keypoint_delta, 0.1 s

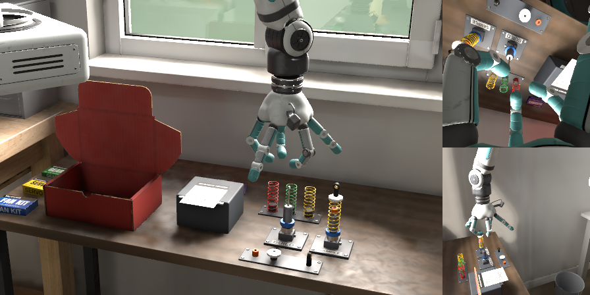R 127 481 1176, 0 100 0, -62 0 78, 38, tips 0 -27 133, 112 -36 130, 16 22 133, -16 21 133, -113 -37 129. Base. Camera 661, 0 36 93, 100 -1 0

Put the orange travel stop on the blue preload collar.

R496499495496501503501501496t500500500i500500500m500500500r500500500l500500500
